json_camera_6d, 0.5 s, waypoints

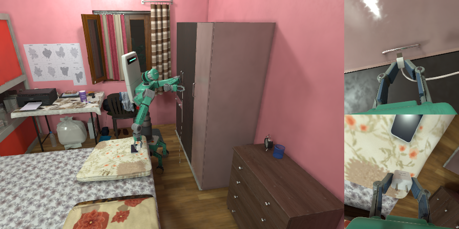R -332 319 2047, 1 91 41, 92 -17 35, 41. L 137 -304 2467, 94 14 -31, 0 91 41, 16. Base. Camera 1892, 0 -91 -41
{"right": {"position": [-0.332, 0.319, 2.047], "rotation": [-0.390, -0.377, 0.840, 0.921, -0.169, 0.352], "gripper": 0.041}, "left": {"position": [0.137, -0.304, 2.467], "rotation": [-0.345, 0.387, -0.855, 0.001, 0.911, 0.412], "gripper": 0.016}, "base": [0.000, 0.000, 0.000]}

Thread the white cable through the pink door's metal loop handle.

{"right": {"position": [-0.333, 0.319, 2.047], "rotation": [-0.390, -0.378, 0.840, 0.921, -0.169, 0.352], "gripper": 0.032}, "left": {"position": [0.136, -0.304, 2.468], "rotation": [-0.345, 0.387, -0.855, 0.001, 0.911, 0.412], "gripper": 0.000}, "base": [0.000, 0.000, 0.000]}
